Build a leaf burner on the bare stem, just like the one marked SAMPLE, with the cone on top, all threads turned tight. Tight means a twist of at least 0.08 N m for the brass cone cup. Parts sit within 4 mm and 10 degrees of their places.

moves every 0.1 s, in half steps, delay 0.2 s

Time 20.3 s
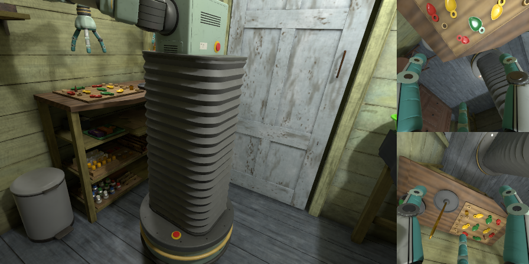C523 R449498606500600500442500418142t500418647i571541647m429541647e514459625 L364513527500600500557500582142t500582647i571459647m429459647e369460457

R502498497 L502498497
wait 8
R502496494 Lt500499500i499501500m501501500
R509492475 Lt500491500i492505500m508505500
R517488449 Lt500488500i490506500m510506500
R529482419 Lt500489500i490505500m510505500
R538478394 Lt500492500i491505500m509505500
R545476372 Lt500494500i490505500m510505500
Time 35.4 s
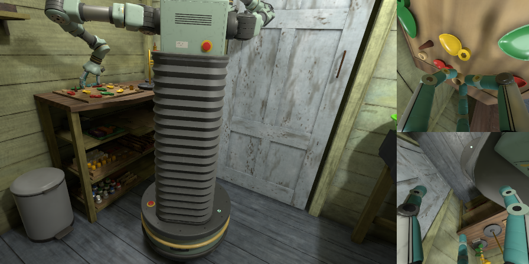C523 R534487557500600500400500508142t500418647i571541647m429541647e594454583 L341563553456589488586545523021t500512633i518489648m481490648e351474502

L580478633500526500500
L581478632500532500500
L581470629500534500500
L581458625502534501500
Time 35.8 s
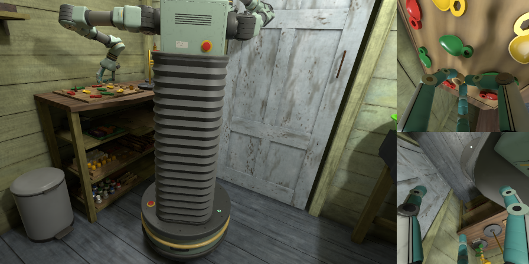C523 R534487558500600500400500508142t500418647i571541647m429541647e593454584 L356560578455589492588545514021t500512633i518489648m481490648e351479525

L580430607502534501500
L577404586502536501500
Re503502499 L570376558500536500500e518462553
L562360533500536500500e516452537
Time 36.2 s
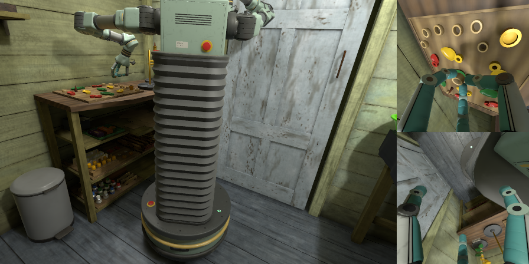C523 R534487558500600500400500508142t500418647i571541647m429541647e593454584 L370553601454589502589546494021t500512633i518489648m481490648e356482546

L558352517500534500500e511444524
L556350513500534500500e514436523
L562354519500534500500e522420531
L569364530500534500500e536406543
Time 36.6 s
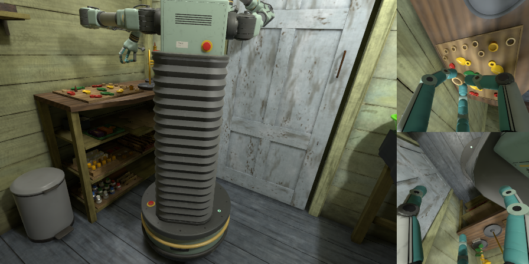C523 R534487557500600500400500508142t500418647i571541647m429541647e593454584 L381532610456589512586545476021t500512633i518489648m481490648e358474553

L585386553500532500500e553396558
L596414572499530502500e568410575
L600448584499524502500e577436586
L596474587500518500500
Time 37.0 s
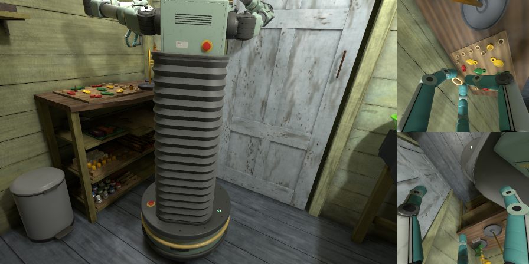C523 R534487557500600500400500508142t500418647i571541647m429541647e593454584 L393506615460589522579545458021t500512633i518489648m481490648e364458559

L584490576
L566496560
L539498535503502499500
hold
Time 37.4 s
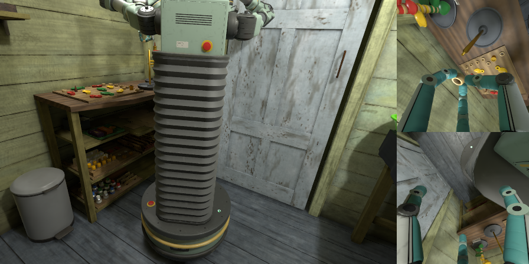C523 R535487558500600500400500508142t500418647i571541647m429541647e593454584 L411497631463589526572545447021t500512633i518489648m481490648e378449575

hold
hold
hold
L499504494
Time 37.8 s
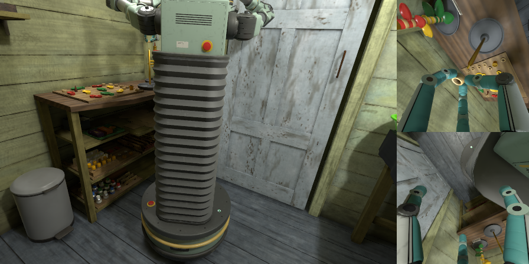C523 R535487558500600500400500508142t500418647i571541647m429541647e593454584 L418497637463589527571545446021t500512633i518489648m481490648e383448579

L498512492
L498518492
L499522494
L501538496
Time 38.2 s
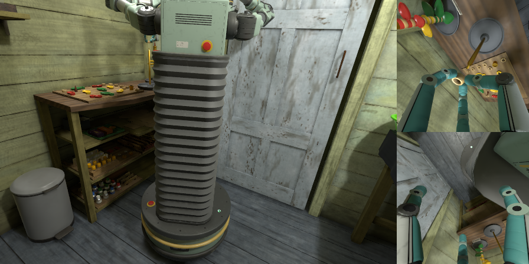C523 R534487557500600500400500508142t500418647i571541647m429541647e593454584 L418498637464589528571546446021t500512633i518489648m481490648e382449579

L502554497
L502568497
L501572498
L501574498
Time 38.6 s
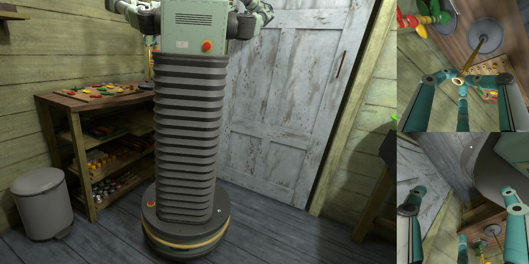C523 R534487557500600500400500508142t500418647i571541647m429541647e593454584 L417504636464589528571546446021t500512633i518489648m481490648e381453579

L499576497
L498580499i492501498m507500498
L499576497e497552508
L499576497e502556511
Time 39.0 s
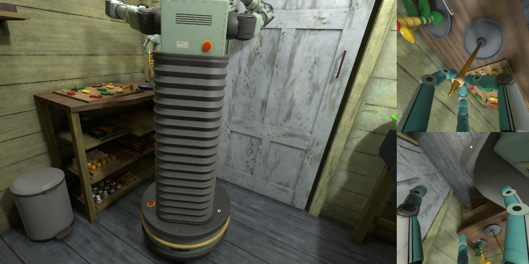C523 R535487557500600500400500508142t500418647i571541647m429541647e593454584 L418518636463589527571546446021t500512633i518489648m481490648e380461581

L499576497
L498574499
L499576497
L499576497
